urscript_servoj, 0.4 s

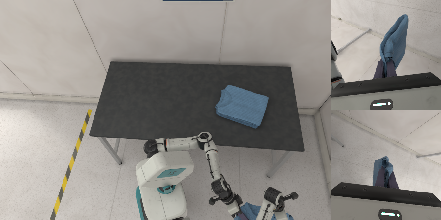R joints 109 35 -80 77 71 -114 -136, 580 -317 1151, 28 -37 -88, -24 -92 31, 8. L joints 98 -9 -69 91 66 -73 98, 412 -269 1148, 39 -64 -66, 20 76 -61, 8. Torso joints 347. Base. Camera 96 -352 2553, 6 51 -86, 96 -27 -9
servoj([1.8962, 0.6099, -1.4011, 1.3430, 1.2320, -1.9909, -2.3676]) # right
rq_move(238) # right
servoj([1.7045, -0.1508, -1.2110, 1.5826, 1.1443, -1.2730, 1.7119]) # left
rq_move(240) # left
set_torso([0.347])
set_base([0.000, 0.000, 0.0000])

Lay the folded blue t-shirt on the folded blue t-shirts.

servoj([1.8970, 0.6105, -1.4009, 1.3460, 1.2315, -1.9928, -2.3637]) # right
rq_move(246) # right
servoj([1.7045, -0.1497, -1.2107, 1.5862, 1.1431, -1.2719, 1.7117]) # left
rq_move(255) # left
set_base([0.115, 0.000, 0.0014])
